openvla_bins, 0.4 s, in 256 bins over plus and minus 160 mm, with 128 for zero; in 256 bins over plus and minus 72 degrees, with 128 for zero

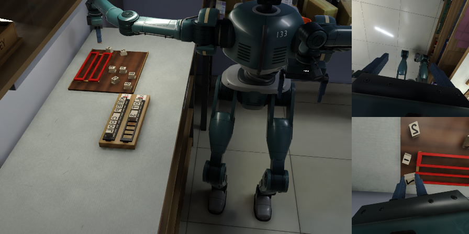R -370 -383 1915, 1 79 61, 17 60 -78, 24. L 387 -66 1241, 1 79 62, -98 -11 16, 110. Base. Camera 1790, -1 -79 -62

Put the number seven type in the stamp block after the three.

154 165 61 128 112 115 27 128 128 128 128 128 128 255 128 128 128
